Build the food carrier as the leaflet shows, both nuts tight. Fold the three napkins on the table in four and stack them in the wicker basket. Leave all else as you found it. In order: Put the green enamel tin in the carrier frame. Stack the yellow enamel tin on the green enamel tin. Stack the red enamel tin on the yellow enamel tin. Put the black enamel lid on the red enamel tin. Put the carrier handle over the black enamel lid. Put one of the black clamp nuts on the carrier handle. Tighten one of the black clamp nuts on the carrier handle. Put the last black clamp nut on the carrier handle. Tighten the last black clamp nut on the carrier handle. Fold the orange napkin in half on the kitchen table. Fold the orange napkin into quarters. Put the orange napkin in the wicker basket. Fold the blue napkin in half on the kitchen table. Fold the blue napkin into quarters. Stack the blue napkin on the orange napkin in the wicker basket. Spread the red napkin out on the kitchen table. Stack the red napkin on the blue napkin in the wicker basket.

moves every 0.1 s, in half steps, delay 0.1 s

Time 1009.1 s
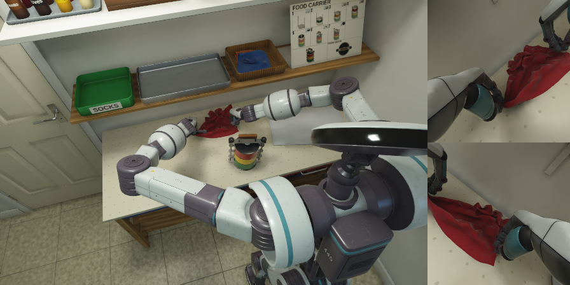C555 R525799496498600505461495592000t520555652i530567654m506563653e639695449 L461799480500600509503509400000t521446650i531429654m506436651e426696353

R502504499498506501500t501481501i501516501m500517501
R502506499497508499500i500513501m500514501
R502506499497510499500t500482501i500512501m500512501
R501506497499510498500
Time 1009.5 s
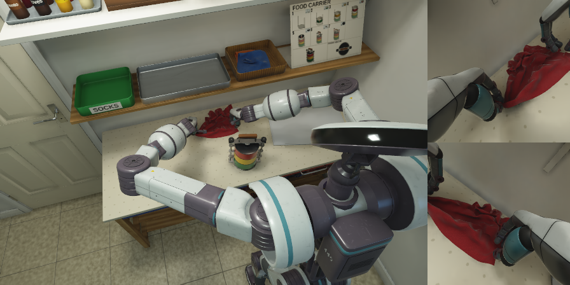C555 R526800496498600504465496594019t521540653i530580655m506578654e638696449 L461799480500600509503509400000t521446650i531429654m506436651e426696353

R503506497499508498500t500495500
hold
R503502501500504500500i500499499
R501500502500502500500
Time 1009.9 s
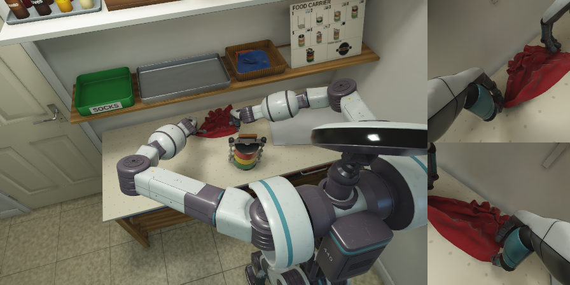C555 R526801496499600503470497595034t521531653i530585655m506584655e637697449 L461799480500600509503509400000t521446650i531429654m506436651e426696353

hold
hold
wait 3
R501504496t500503500m500496499
R502510493t500505500i500497500m500495499
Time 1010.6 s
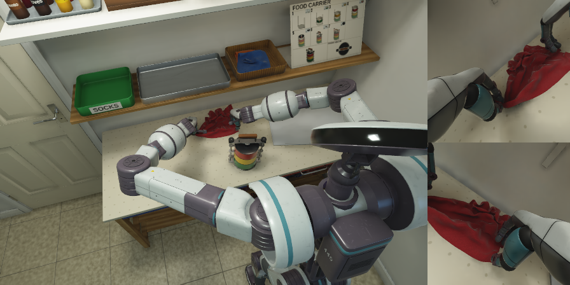C555 R526801496499600503471497596033t521531653i530584654m506584655e637697449 L461799480500600509503509400000t521446650i531429654m506436651e426696353

R502514495i500497501m500495500
R501516497t500504500
R500516500t500499500i499500500m500501500
R500516500t500504499i500498499m500498499e494504500
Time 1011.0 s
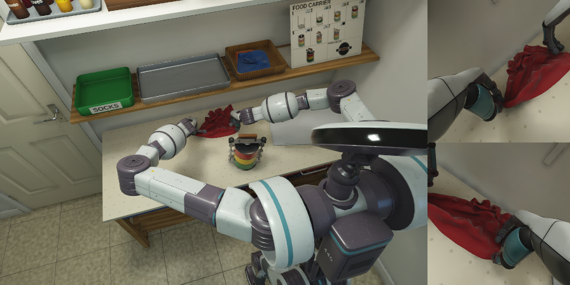C555 R526804495499600503471497596024t521536653i530581655m506579655e637699448 L461799480500600509503509400000t521446650i531429654m506436651e426696353

R500510500t500501500i500498500m500499500
R500506500t500502500i500498500m500499500
R500504500t500505499i500496499m500499500
Rt501509498i500494498m500497499
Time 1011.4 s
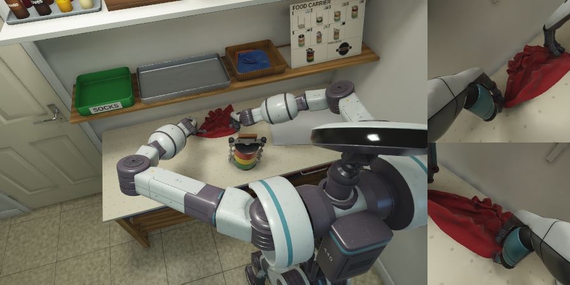C555 R526806495499600503471497596022t521537653i530580654m506578654e636700448 L461799480500600509503509400000t521446650i531429654m506436651e426696353

Rt501507498
Rt500497501i500502501m500501500
Rt499493502
Rt499491503m500503501
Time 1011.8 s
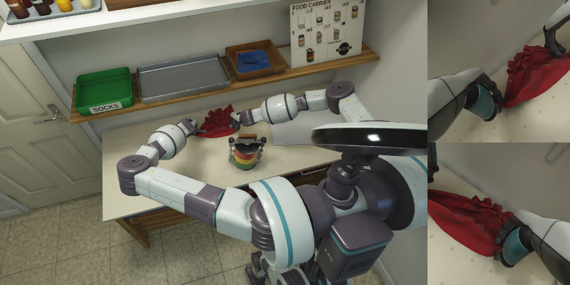C555 R526806495499600503471497596012t522543651i530575653m506576654e636700448 L461799480500600509503509400000t521446650i531429654m506436651e426696353

Rt499495502i500500501m500499501
R501504496t500501501i500496500m500496500
R502506493t500504500i500495500m500495500
R502506493t500504500i500494500m500495500
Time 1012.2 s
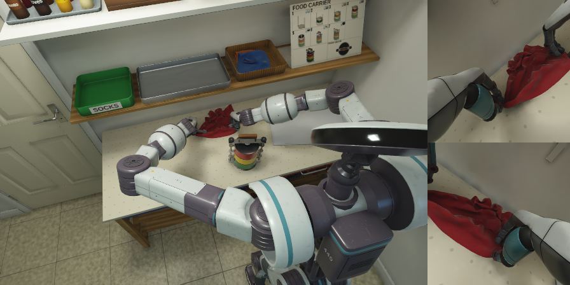C555 R526806495499600503471497596016t521541653i530577655m506577655e636700448 L461799480500600509503509400000t521446650i531429654m506436651e426696353

R502506493t500503500i500495500m500495500
R502506493t500503500i500495500m500495500
R504506492i500494500m500495500
R503506490t500503501i500493500m500495500
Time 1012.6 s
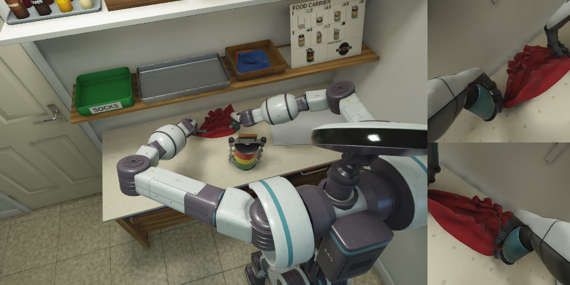C555 R526806494499600503471497596005t521546653i530572655m506571655e637700448 L461799480500600509503509400000t521446650i531429654m506436651e426696353

R502506489i500498499m500495500
R502508489t500504500m500494499
R503508490t500506500m500494500
R504508492t500505500m500497499
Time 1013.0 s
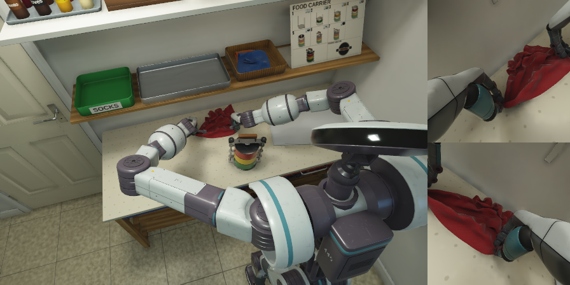C555 R527806492499600503471496596000t521550653i530570655m506566655e637700448 L461799480500600509503509400000t521446650i531429654m506436651e426696353

R504508492t501505498i500494498m500497498
Rt502516494i499487496m501493496
R502508495t503524489i499481493m501489494
Rt503526489i499480493m501489495
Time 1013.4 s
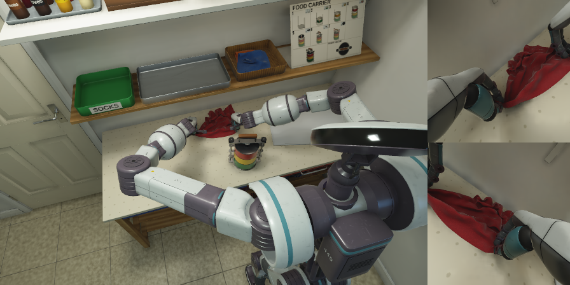C555 R527806492499600503471496596000t522552653i530570655m505566655e638700448 L461799480500600509503509400000t521446650i531429654m506436651e426696353

hold
hold
hold
hold
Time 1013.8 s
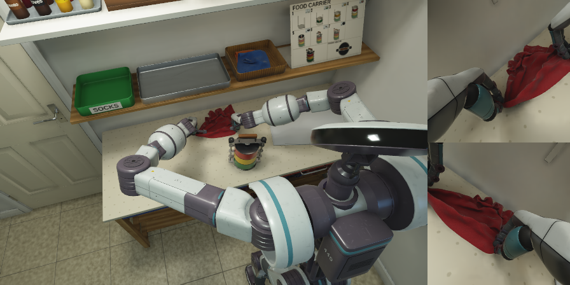C555 R527806491499600503471497596000t521553653i532566655m505564655e638700448 L461799480500600509503509400000t521446650i531429654m506436651e426696353

R501500497
R501494497
R500488500
R498484501e499484503
R496482501
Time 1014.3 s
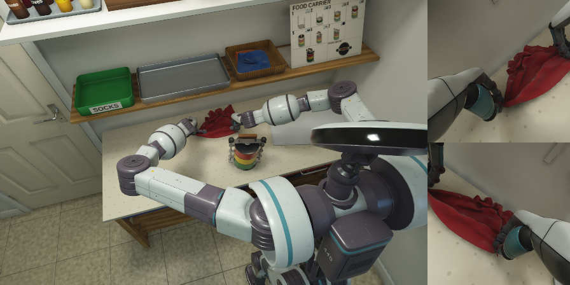C555 R527805491499600503471497596000t521554653i531564654m505564654e638700448 L461799480500600509503509400000t521446650i531429654m506436651e426696353

R495482504
R496482506
R494482506
R497488503
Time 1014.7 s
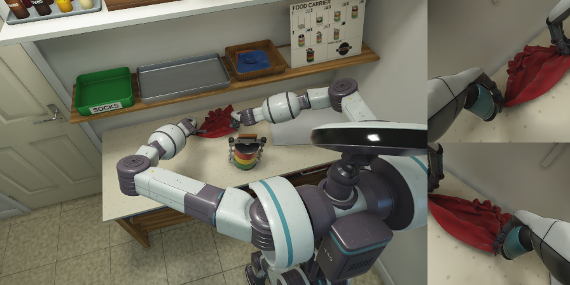C555 R526801492499600503471497596000t521554653i531565654m505564654e638697449 L461799480500600509503509400000t521446650i531429654m506436651e426696353

hold
hold
hold
R497492499 L499492498
R495482498 L498482494
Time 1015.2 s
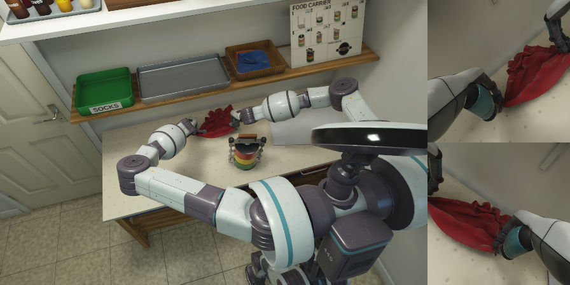C555 R526799492499600503471497596000t521554653i531565654m505564654e638696449 L461799480500600509503509400000t521446650i531429654m506436651e426696353

R492468496503498501500e503478501 L497468491
R492462495503496501500e503474503 L496460489498500501500m500501499
R492456496504496501500e505474502 L495456487
R494460494e505478502 L496462484497500499500
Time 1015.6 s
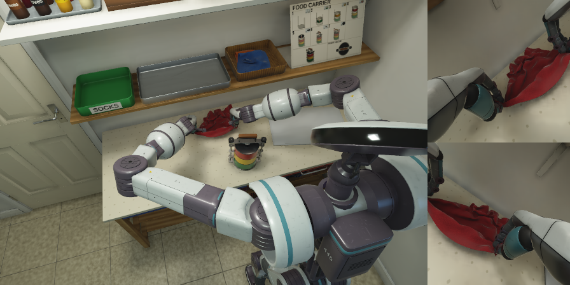C555 R525793492498600504470495595000t521554653i531565654m505564654e638692449 L460792478499600509503509400000t521446650i531429654m506436651e424693350

R491460493503498501500e505478502 L495460485m500501500
R491458493505496502500e507476502 L495458481500500500500
R493460488508496504500e509480501 L496460478504500501500
R495460485510496503500e511482500 L496460476508500499500i498516494
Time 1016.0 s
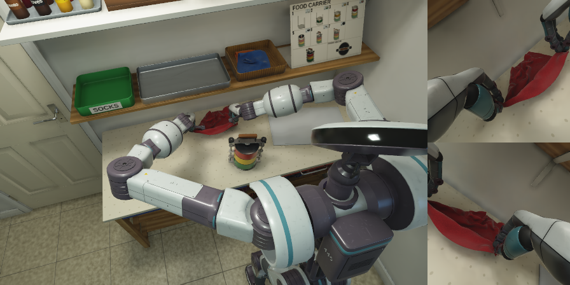C555 R523784490497600507468492594000t521554653i531565654m505564654e640688450 L460784475499600508503508400000t521446650i531429654m506436651e422688345

R494464479510496503500e511484502 L495464474510500498500
R496464476510496503500 L495464474511500500500
R495464474510496503500 L497464474511500500500t504484494i500516494
R496462476510496503500 L497462474508500499500
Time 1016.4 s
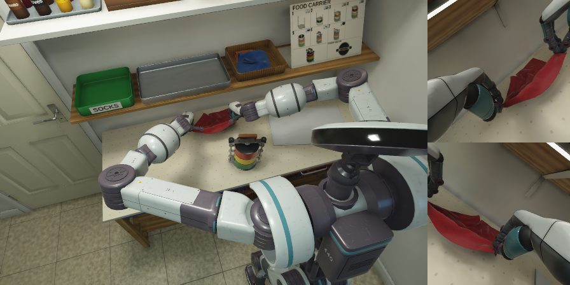C555 R522776486495599514465485593000t521554653i531565654m505564654e642684450 L459776470499599515503515401000t520446650i529429654m506436651e418687336

R498464475508496504500 L498466471508500499500
R499466475507498502500e506482500 L499466473508500499500i499517494m500502500
R499466473505498502500e504478501 L500466470506500500500
R496466472505498502500e504480501 L498464471506500500500t504484493
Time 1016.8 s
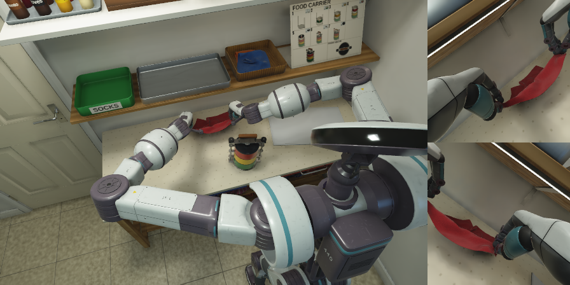C555 R521768481492598520464478590000t521554653i531565654m505564655e644681450 L458768464499598522503522402000t520446650i530429654m506436651e416686326

R498468471505498502500e506486500 L497468469506498500500t504483493i499517493m500502499
R498466471507498502500e506484500 L500466470506498500500
R501466472507498502500e506484498 L500466470506500500500
R501466472505498502500e506484500 L501466472506500500500
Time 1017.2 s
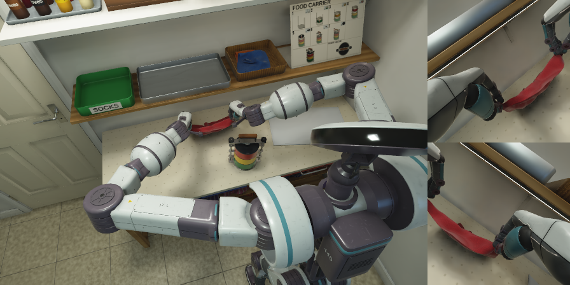C555 R521761475489596525463473589000t521555652i531564654m505564655e646678450 L458760458498596527504527404000t520446650i530429654m506437651e415684317

R501462474504498501500 L500464477
R502464476502498499500 L502464476504500499500
R500460483 L501458480
R502460482e504474499 L500458481500500500500
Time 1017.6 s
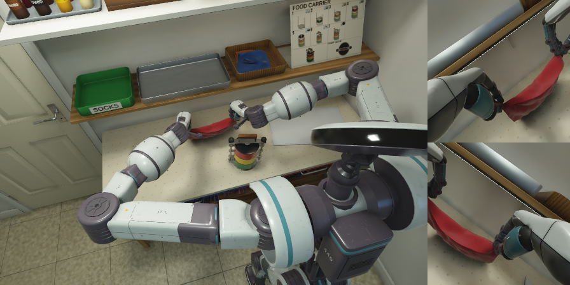C555 R521754470488595528462470587000t521555652i531564654m505564655e647674450 L458754453498595530504530405000t520446650i530429654m506437651e414683309

R503460484e503470497 L500460483
R501456485e503470497 L501458485498500501500
R502458487e503472497 L501458485
R503460486e504474499 L501460485497500499500
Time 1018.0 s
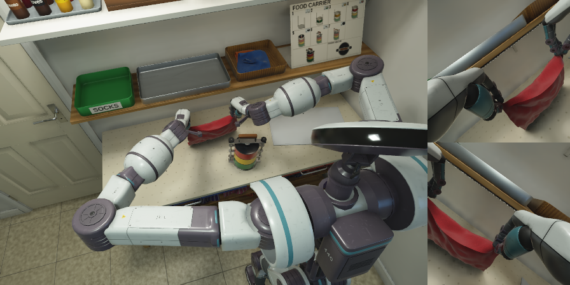C555 R521744466488595528462470587000t521555652i531564654m505564655e648668449 L458744449498595531504531405000t520446650i530429654m506437651e414680303

R502456489e506472498 L500456489
R500458489497500499500e503472497 L501456491
R499464492 L502466493498500501500
R500476494 L502476495
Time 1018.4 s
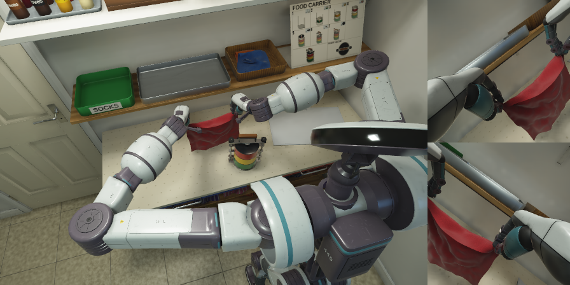C555 R522735464488595527462470587000t521555652i531564654m505564655e649663449 L459735446499595530504530405000t520446650i530429654m506437651e414678300

R501488497 L501490497
L500494500
hold
hold
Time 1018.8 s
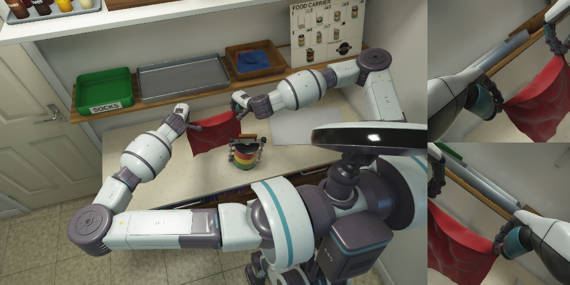C555 R522732463488596527461471588000t521555652i531564654m505564655e649661449 L459732445499596529504529404000t520446650i530429654m506437651e414677299

hold
hold
hold
hold
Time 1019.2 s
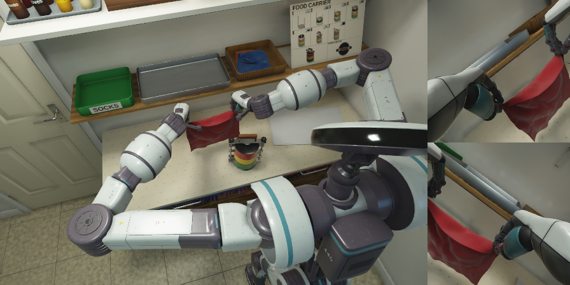C555 R522732463488596527461471588000t521555652i531564654m505564655e649661449 L459731445499596529504529404000t520446650i530429654m506437651e414677299

hold
hold
hold
hold
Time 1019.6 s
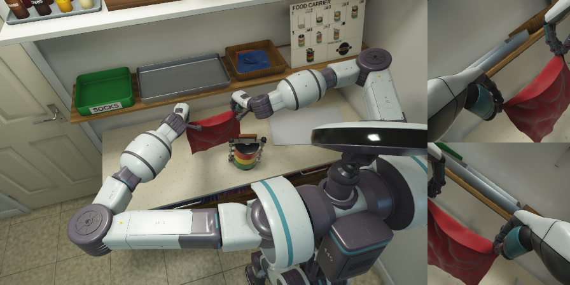C555 R522732463488596527461471588000t521555652i531564654m505564655e649661449 L459731445499596529504529404000t520446650i530429654m506437651e414677299

hold
hold
hold
hold
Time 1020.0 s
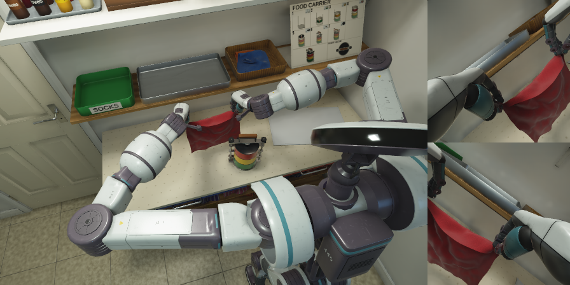C555 R522732463488596527461471588000t521555652i531564654m505564655e649661449 L459731445499596529504529404000t520446650i530429654m506437651e414677299

hold
hold
hold
hold
